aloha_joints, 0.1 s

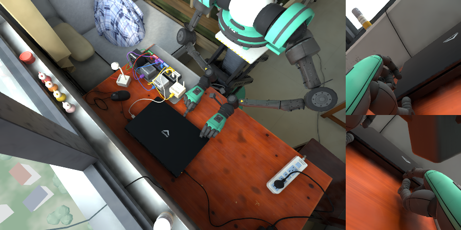R joints 37 12 -73 102 -31 -73 73, 482 94 -11, 48 6 -88, 87 11 48, 0, tips 33 78 95, 29 113 120, 5 40 64, -10 38 59, -22 37 55. L joints 61 68 -91 120 -29 -64 110, 539 260 27, 63 10 -77, -77 -11 -63, 23, tips 17 -20 106, 16 -73 108, 6 -44 74, -10 -40 66, -22 -39 60. Torso joints 208. Base. Camera 805 384 878, -24 -33 -91, -77 64 -3
[1.066, 1.195, -1.596, 2.092, -0.501, -1.117, 1.916, 0.24, 0.017, -0.020, 0.106, 0.016, -0.073, 0.108, 0.006, -0.044, 0.074, -0.010, -0.040, 0.066, -0.022, -0.039, 0.060, 0.649, 0.218, -1.266, 1.780, -0.549, -1.278, 1.275, 0.00, 0.033, 0.078, 0.095, 0.029, 0.113, 0.120, 0.005, 0.040, 0.064, -0.010, 0.038, 0.059, -0.022, 0.037, 0.055, 0.208, 0.000, 0.000, 0.000]

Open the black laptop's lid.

[1.069, 1.192, -1.593, 2.086, -0.497, -1.113, 1.915, 0.24, 0.017, -0.021, 0.106, 0.016, -0.073, 0.108, 0.006, -0.044, 0.074, -0.010, -0.040, 0.065, -0.021, -0.039, 0.059, 0.652, 0.212, -1.260, 1.756, -0.520, -1.277, 1.261, 0.00, 0.033, 0.078, 0.095, 0.027, 0.096, 0.125, 0.005, 0.040, 0.064, -0.010, 0.038, 0.059, -0.021, 0.037, 0.054, 0.208, 0.000, 0.000, 0.000]
